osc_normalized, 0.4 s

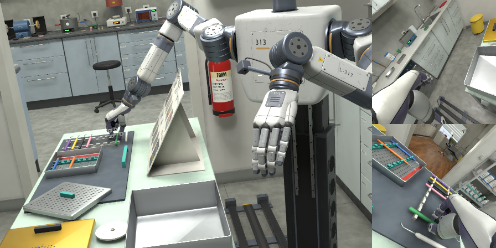R 70 -718 30, 4 -5 -100, 56 -83 6, 0, tips 15 36 125, 16 56 126, 6 43 71, -9 40 64, -21 39 57. L 614 165 248, 0 0 -100, -100 0 0, 96, tips 15 12 123, 21 -106 124, 4 -106 125, -13 -107 122, -28 -104 102. Base. Camera 1487 538 631, -80 -52 -30, -51 85 -11

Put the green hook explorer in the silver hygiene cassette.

[0.028, -0.003, 0.135, 0.000, 0.000, 0.000, 1.00, 0.000, 0.000, 0.000, 0.000, 0.000, 0.000, 0.000, 0.001, -0.022, 0.000, 0.000, -0.020, 0.001, 0.006, -0.017, 0.000, 0.000, 0.000, 0.000, 0.000, 0.000, -1.00, 0.000, 0.000, 0.000, 0.000, 0.000, 0.000, 0.000, 0.000, 0.000, 0.000, 0.000, 0.000, 0.000, 0.000, 0.000, 0.000, 0.000, 0.000]
